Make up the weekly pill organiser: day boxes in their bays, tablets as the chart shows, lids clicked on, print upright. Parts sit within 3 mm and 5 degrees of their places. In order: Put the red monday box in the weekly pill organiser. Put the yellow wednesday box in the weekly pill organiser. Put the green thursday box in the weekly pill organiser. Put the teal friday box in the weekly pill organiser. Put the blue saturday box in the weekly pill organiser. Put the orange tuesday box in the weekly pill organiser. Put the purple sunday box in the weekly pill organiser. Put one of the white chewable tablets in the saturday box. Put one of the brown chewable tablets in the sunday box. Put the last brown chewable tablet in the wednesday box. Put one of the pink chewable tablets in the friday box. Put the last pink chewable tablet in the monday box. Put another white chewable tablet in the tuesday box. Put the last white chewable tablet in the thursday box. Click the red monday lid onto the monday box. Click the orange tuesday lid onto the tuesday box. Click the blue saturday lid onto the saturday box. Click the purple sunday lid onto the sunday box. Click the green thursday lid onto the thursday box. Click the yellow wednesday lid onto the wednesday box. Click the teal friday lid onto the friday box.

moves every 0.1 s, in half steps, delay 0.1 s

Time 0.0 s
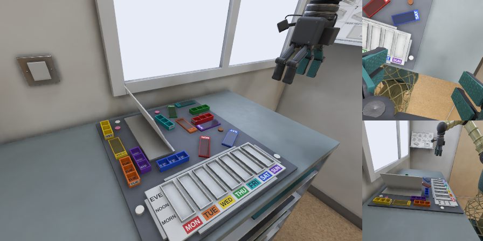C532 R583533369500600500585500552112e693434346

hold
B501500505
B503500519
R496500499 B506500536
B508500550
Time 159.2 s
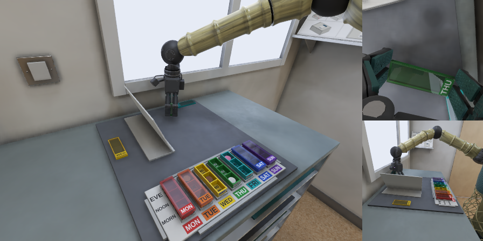C532 R498585414500600500511500599101e605475388

R541482414498574499500e522430471
R541488414498576499500e515432467
R541490414498574499500e510432461
R542490413498574499500e504430455
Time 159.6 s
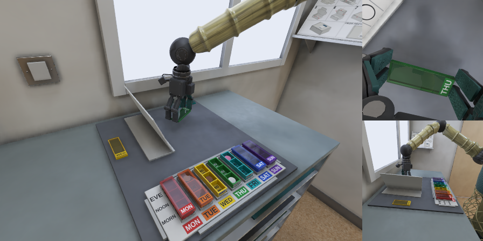C532 R507582396499600501562500578101e609459380

R541492414498574499500
R539494414498574499500
R539496414498574499500e486432437
R541496416498574499500e484436432
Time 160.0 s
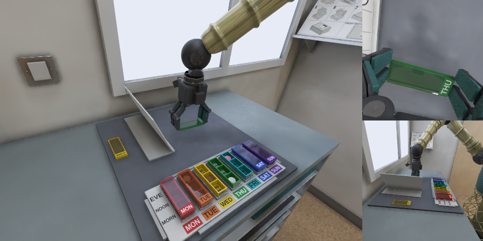C532 R515580380499600501592501539101e608447371

R541498416498574499500e478436424
R539498416498574499500e474438416
R539498416498574499500e469442411
R541500414498574499500e467446404
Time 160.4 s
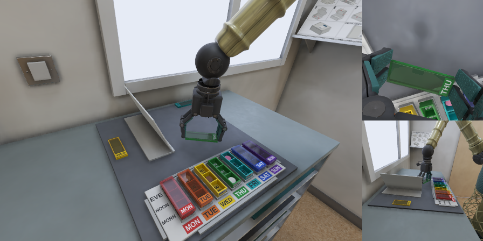C532 R524580359499600501597501477101e601429348

R541502414498574499500e466452401
R538504418498572499500e468460402
R539508422498570499500e467466406
R529514440498554499500e471482432
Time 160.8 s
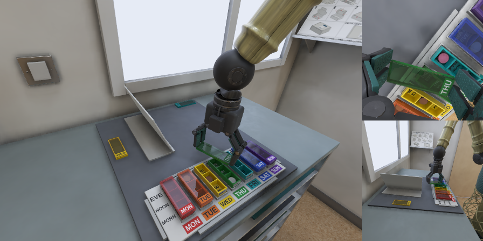C532 R533581341500600501570501429101e594419326

R518516462498534499500e475494461
R509512484498514499500e488500486
R503504497500504500500e496500499
R501500498e501502503
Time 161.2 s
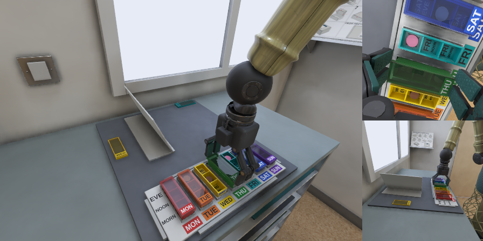C532 R537583334500600500553500415101e590419321

Re502500501
hold
hold
hold
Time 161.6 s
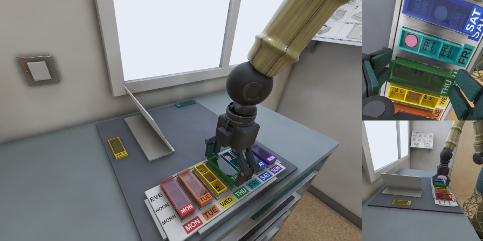C532 R537583333500600501553501415101e590419321

R500502500
R501504498
R503508499
R502510501
R500512500
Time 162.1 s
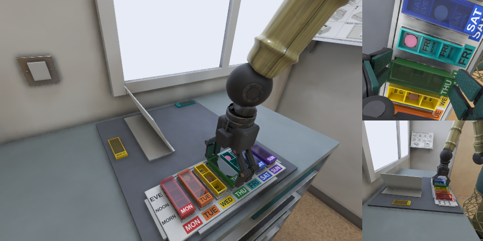C532 R537584333500600500553500415101e589419321

R498512499
R500510500
R500516500
R500520500
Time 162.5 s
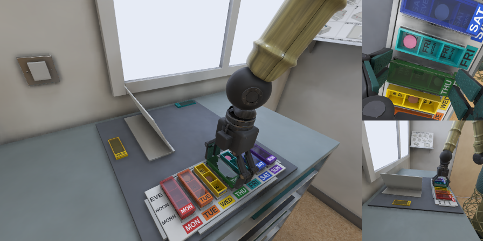C532 R537586333499600500553501415101e588420321

R500522500
R500500500500500500500
hold
hold
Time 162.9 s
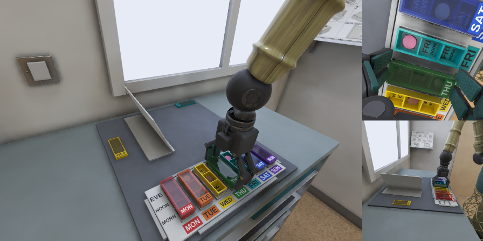C532 R537586333499600500553500415101e588420321

hold
hold
hold
R500498500500500500511
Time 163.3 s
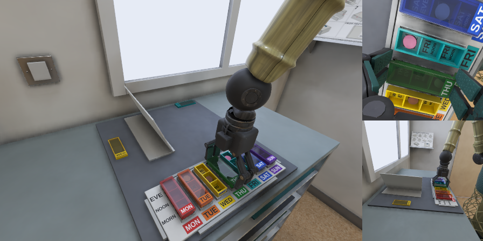C532 R537586333500600500553500415101e588420321

hold
hold
hold
hold
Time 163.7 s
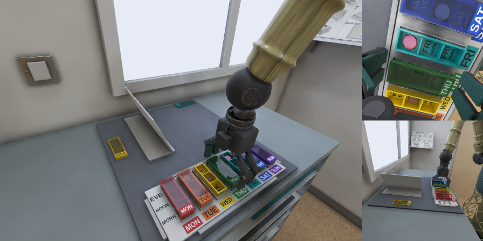C532 R537586333500600500553500415112e588420321

hold
R490488493
R474478483
R444478470
R416484459e463510476
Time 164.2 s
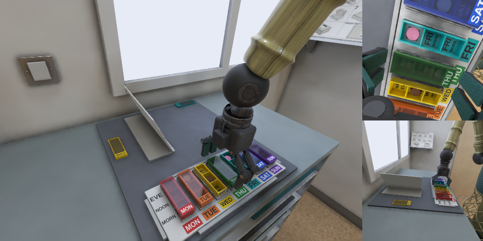C532 R531582330500600500553500415112e587419318

R400492458e452518479
R398496466e449524482
R397496474
R397496482
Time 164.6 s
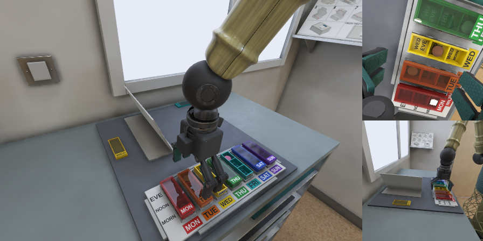C532 R509581323500600500553500415112e576424313

R394498496
R395500509e450542514
R396500524
R401502540
